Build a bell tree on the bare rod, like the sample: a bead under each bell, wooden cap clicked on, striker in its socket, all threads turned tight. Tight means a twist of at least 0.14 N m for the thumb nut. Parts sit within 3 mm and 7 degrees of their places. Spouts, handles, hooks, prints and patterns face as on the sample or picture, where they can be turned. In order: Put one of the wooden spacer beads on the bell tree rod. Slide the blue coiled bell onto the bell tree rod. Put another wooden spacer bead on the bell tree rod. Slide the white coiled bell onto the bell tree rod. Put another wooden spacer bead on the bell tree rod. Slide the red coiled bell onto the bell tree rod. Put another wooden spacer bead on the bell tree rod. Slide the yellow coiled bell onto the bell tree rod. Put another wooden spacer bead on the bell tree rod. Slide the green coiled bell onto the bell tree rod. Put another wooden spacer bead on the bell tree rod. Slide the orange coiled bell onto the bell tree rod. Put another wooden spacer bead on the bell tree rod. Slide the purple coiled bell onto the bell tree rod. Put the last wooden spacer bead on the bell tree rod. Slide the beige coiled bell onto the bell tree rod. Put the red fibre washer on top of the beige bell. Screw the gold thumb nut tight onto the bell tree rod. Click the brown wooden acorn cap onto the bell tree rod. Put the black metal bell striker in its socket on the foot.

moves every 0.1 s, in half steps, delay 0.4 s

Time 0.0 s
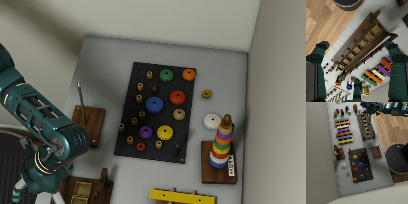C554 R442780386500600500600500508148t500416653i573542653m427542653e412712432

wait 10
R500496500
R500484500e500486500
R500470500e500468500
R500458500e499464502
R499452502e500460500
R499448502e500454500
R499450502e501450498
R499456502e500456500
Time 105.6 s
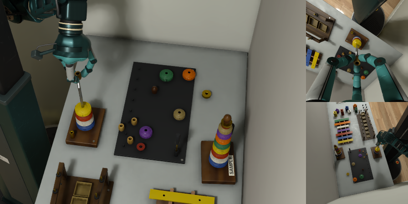C554 R451766469500600500512500599013t500487652i511507652m485509652e407746516

R498516499i490496495
R499520502i490496495
R500528500i490496495
R500536500503500500500i490496495
R500546497517500497500i490496495
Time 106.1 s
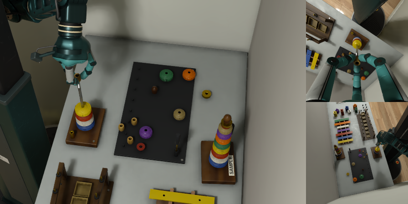C554 R450768468500600500512500599013t500487652i512507652m485509652e406746516

R499552494531500495500i490496495
R499552492536500495500i490496495
R499548492538500496500i490496495
R499546492538500496500i490496495
R499548492535500496500t500506497i490496495
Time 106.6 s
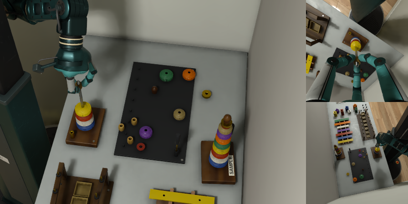C554 R450778468501600509512491599013t500487652i511507652m485509652e404745519

R499550494527500497500i490496495
R499548494517500497500t500505498i490496495
R500538497508500499500i489496495m511494494
R500526500t500504499i489497495
R500512500i489497495
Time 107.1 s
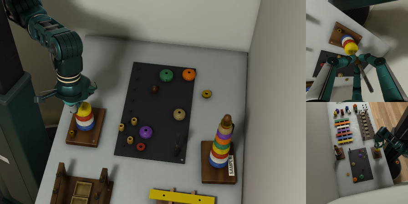C554 R450791467505591542511458590012t500488651i512507652m484509652e412746513

Ri488497495m512494494
R500502500i488497494m512494494
Ri488497494m512494494
Rt500502499i491498496m509496496
R500504500t500501500i497499499m503499499
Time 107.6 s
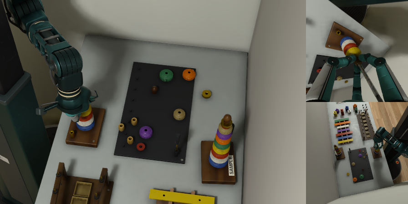C554 R450798467506588547511453588013t500489651i512507653m484509652e414746511

Rt500499500i501500500m499500500
R500498497t500499500i501501500m499501500
R500494497t500498500i502501500m499501500
Rt500497500m498501499
R500496500t500493500i506503499m496503499
Rt500490501i508505500m493504500
Rt500491501i507504500m495503500
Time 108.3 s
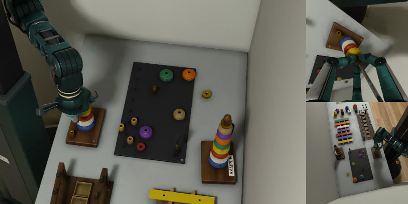C554 R450798467505588547511453588016t500487651i513508653m482510653e414746511

Rt500494501m499501500
R500500497t500497501i502501500
R499498492t500492500i506504499m496502500
R497494480t500488500i511506500m491505500
R498490469t500484500i514508500m487507500
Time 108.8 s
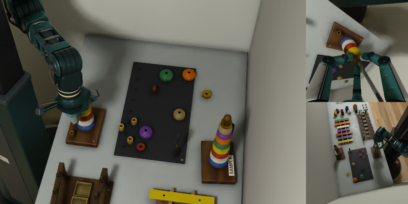C554 R450798467505588546511453588032t500478652i520512653m476514653e414746511

R503490462t500489500
R513492465
R529496471498500499500
R547502483494498501500
R566506494492498501500
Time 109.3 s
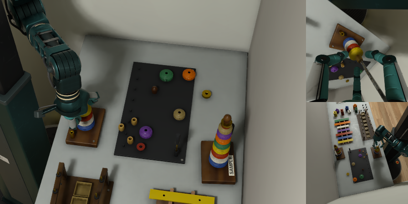C554 R450796463505588547511453588054t500464653i530518653m469518653e415746508

R582512513489496502500
R589516531486496499500
R587520547483496500500
R582522558482496501500
R575524567482494501500
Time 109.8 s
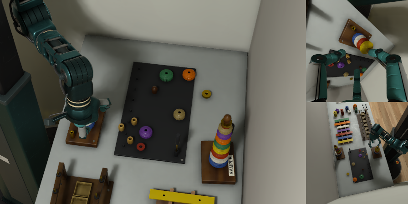C554 R459796456505590544510456589067t500458653i537521653m464521653e421745501

R571524572481494499500
R566524576481494499500
R561524580481494499500
R555524583483494500500
R553526586483494500500
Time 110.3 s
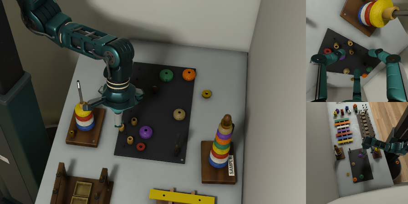C554 R482802468501596530506470595067t500458653i537521653m464521653e426744504

R553526586483496500500
R550526587486496499500
R548526587487496498500
R543528586488496499500
R539526581493496500500
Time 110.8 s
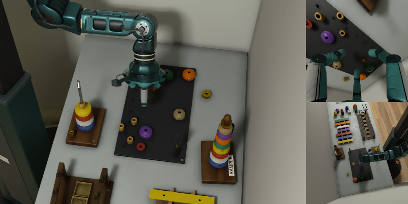C554 R498808489500599512501488599067t500458653i537521653m464521653e433744509

R533522569
R523516547
R514510528
R506504512
hold
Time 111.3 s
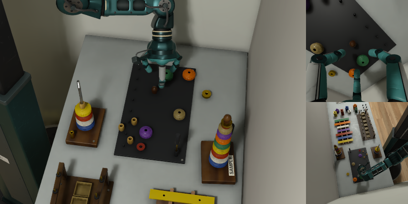C554 R510816512500600500497500600067t500458653i537521653m464521653e448738518

hold
R500500500
hold
R500502500t500503500i497498500m503499500
R500514500t500505500i495497500m504497500
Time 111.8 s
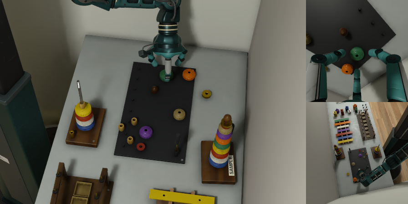C554 R514818519500600500497500600067t500458653i537521653m464521653e454735522

R500528500t500505500
R500534500t500505500i495497500m504497500
R500530500t500505500i495497500m505497500
R502518501t500505500i495497500
R500508500t500505500i495497500m504497500
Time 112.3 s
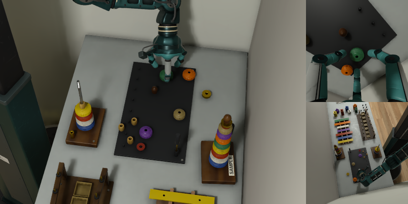C554 R514820519500600500497500600061t500461653i534519653m466520653e455734522

Rt500505500i495497500m504497500
Rt500505500i495497500m504497500
Rt500505500i495497500m504497500
Rt500501499i498499499m502499499
Rt500504498i493496497m506497498
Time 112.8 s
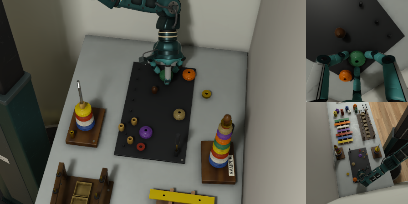C554 R514826519500600500497500600046t500469653i527515653m472516653e460731524

Rt500508497i489494495m510494496
hold
hold
R500486500
R498470499
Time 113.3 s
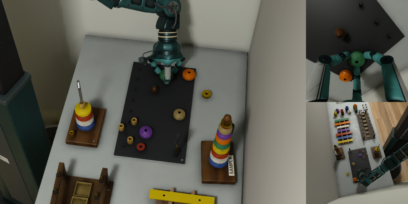C554 R514826519500600500497500600041t500471652i524514653m474515653e460731524

R493450492
R485432484
R471422471500502500500
R459418458500504500500
R449420448499506502500
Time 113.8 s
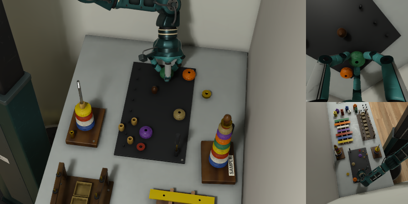C554 R514822519500600500497500600040t500472652i524514652m475515652e457733523

R443424443499506502500
R437428441499506502500
R435432440500506500500
R433436439500506500500
R432438437499506502500
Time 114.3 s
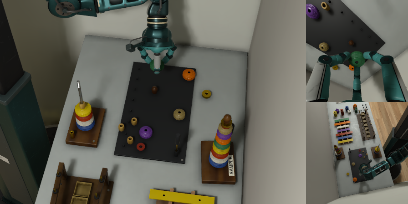C554 R504801509500600500500500600040t500472652i524514652m475515652e440741517

R431440439499506502500
R427442441499506502500
R426448443499506502500
R423450443499506502500
R421454442499506502500
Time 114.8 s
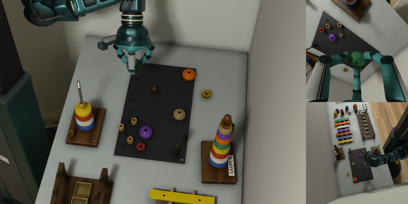C554 R486783493501600500505500600040t500472652i524514652m475514652e425745512

R418460442499506502500
R422474447
R427486454499502502500
R448494466
R468500479
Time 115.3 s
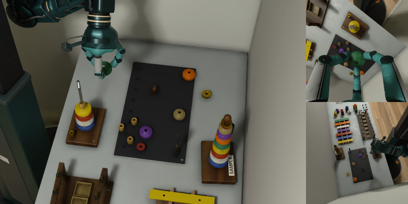C554 R466769478501600500511500599040t500472652i524514652m475514652e414746512

R484502491
hold
hold
R501508498
R501518498
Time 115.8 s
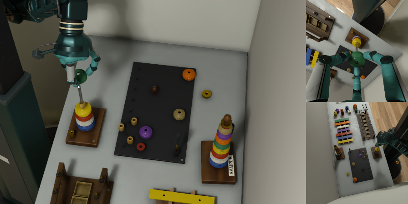C554 R451766469500600500512500599040t500472652i524514652m475514652e407746516

R500524500
R499524502
R500522500
R500522500
R500522500
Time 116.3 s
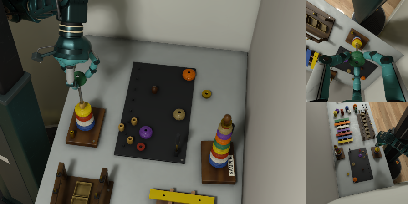C554 R451769468500600500512500599040t500472652i524514652m475514652e406746517

R500524500503500500500
R501532498514500498500
R500540497525500496500
R499542494532500497500
R499540494535500496500
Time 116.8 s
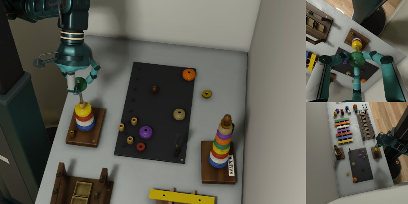C554 R451775468500600500512500599040t500472652i524514652m475514652e403745519

R501540496538500496500
R501540496535500496500
R499540494531500495500
R500540497524500498500
R500536500513500499500m510494496
